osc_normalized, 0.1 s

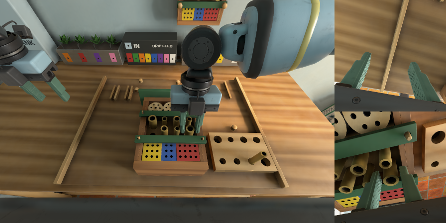R 388 -64 107, -30 0 -96, -1 -100 0, 30. L 455 319 165, 1 -1 -100, -1 -100 1, 61. Base. Head 0 53. Camera 198 0 436, 60 0 -80, 0 -100 0

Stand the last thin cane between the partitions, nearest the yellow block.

[0.001, -0.006, 0.061, 0.000, 0.000, 0.000, 0.32, 0.000, 0.000, 0.000, 0.000, 0.000, 0.000, -0.11, 0.000, 0.000, 0.000, 0.000, 0.000]
